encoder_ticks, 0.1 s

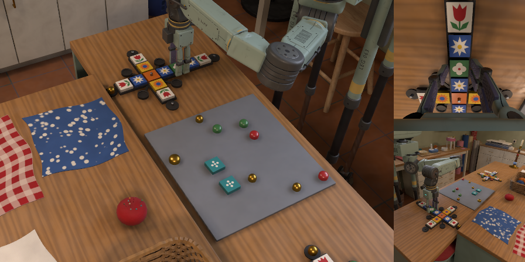R joints -23 101 80 119 76 93 98, 552 -254 29, 1 -1 -100, 27 96 0, 48. Torso joints 553. Camera 1446 625 1054, -52 -45 -73, -70 72 5
1782,3197,2957,3407,2912,3105,3163,48,553

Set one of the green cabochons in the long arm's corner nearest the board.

1765,3210,2930,3402,2888,3122,3171,34,553
